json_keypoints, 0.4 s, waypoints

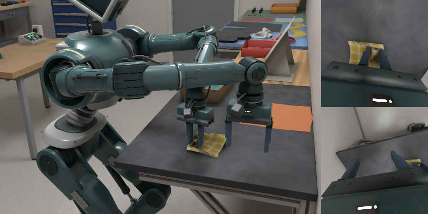R 578 -191 892, 0 0 -100, -100 -1 0, 90. L 398 -73 816, 0 0 -100, -97 22 0, 25. Base. Camera 683 -1078 1358, -35 86 -37, 93 36 -4
{"right": {"points": [577.5, -190.3, 1012.1, 632.6, -190.3, 892.2, 522.7, -190.9, 892.0]}, "left": {"points": [398.2, -72.7, 936.1, 375.8, -67.6, 816.2, 420.0, -77.7, 816.1]}, "base": [0.0, 0.0, 0.000]}

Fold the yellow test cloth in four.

{"left": {"points": [398.1, -72.6, 936.4, 386.0, -69.9, 816.4, 409.8, -75.3, 816.4]}}
